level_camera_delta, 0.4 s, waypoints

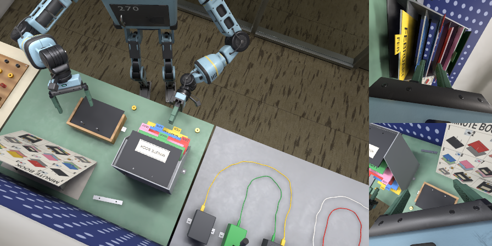R -410 1006 404, 15 81 -57, -97 0 -26, 110. L -37 1191 412, -38 2 -92, 2 -100 -3, 28. Base. Camera 1324, 2 95 32, 100 -2 0

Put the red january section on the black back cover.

R500500500 L482496426498500497500 B500500500
